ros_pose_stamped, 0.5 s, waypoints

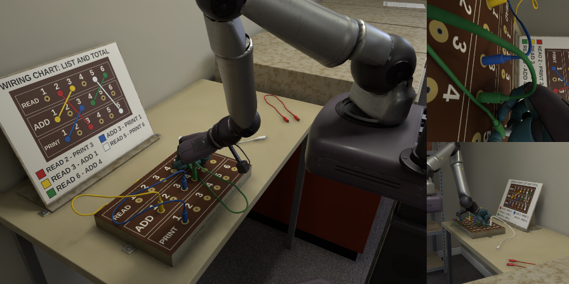R 479 86 41, 47 -36 -81, 61 79 0, 7, tips 18 31 107, 18 63 108, 6 43 74, -10 40 66, -22 39 60. Base. Camera 4 734 612, 44 -73 -52, -85 -52 0
pose: {position: {x: 0.4789, y: 0.0858, z: 0.0409}, orientation: {x: 0.306, y: 0.900, z: -0.099, w: 0.294}}
gripper: {position: 0.0071}
thumb: {thumb_x: 0.0175, thumb_y: 0.0312, thumb_z: 0.1068}
index: {index_x: 0.0180, index_y: 0.0632, index_z: 0.1078}
middle: {middle_x: 0.0060, middle_y: 0.0434, middle_z: 0.0741}
ring: {ring_x: -0.0100, ring_y: 0.0400, ring_z: 0.0663}
little: {little_x: -0.0215, little_y: 0.0392, little_z: 0.0597}
base: {forward: 0.0000, left: 0.0000, turn_left: 0.000}

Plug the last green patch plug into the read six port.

pose: {position: {x: 0.4790, y: 0.0862, z: 0.0336}, orientation: {x: 0.305, y: 0.900, z: -0.099, w: 0.294}}
gripper: {position: 0.0007}
thumb: {thumb_x: 0.0171, thumb_y: 0.0353, thumb_z: 0.1064}
index: {index_x: 0.0179, index_y: 0.0581, index_z: 0.1075}
middle: {middle_x: 0.0058, middle_y: 0.0439, middle_z: 0.0741}
ring: {ring_x: -0.0100, ring_y: 0.0399, ring_z: 0.0664}
little: {little_x: -0.0207, little_y: 0.0385, little_z: 0.0595}
base: {forward: 0.0000, left: -0.0001, turn_left: 0.000}
